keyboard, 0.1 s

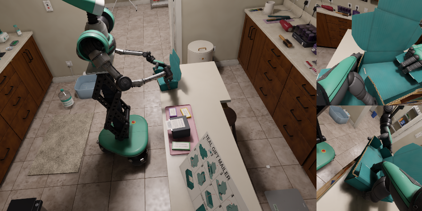R -12 1100 1394, 15 99 1, -20 2 98, 47, tips 14 15 125, 23 77 125, 6 77 125, -10 43 56, -22 41 51. L -54 1103 1570, 16 65 -74, -97 -2 -23, 96, tips 14 32 110, 19 -129 108, 4 -126 112, -12 -122 112, -27 -115 94. Base. Camera 2007, -6 68 73, 100 8 0

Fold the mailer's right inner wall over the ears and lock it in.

R> r1 s1 x3 thumb 0 -2 0 L> f1
